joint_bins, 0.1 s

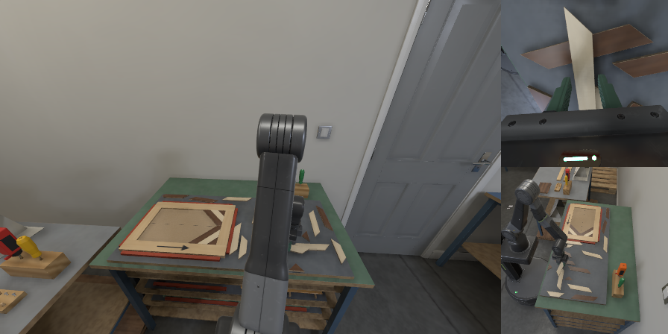R joints 9 38 107 0 36 -88, 439 -127 855, 0 0 -100, 98 -18 0, 39. Torso joints 448. Base. Camera -78 6 1517, 88 6 -47, 7 -100 0

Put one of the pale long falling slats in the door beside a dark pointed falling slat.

128 130 128 128 126 128 90 128 128 128 128
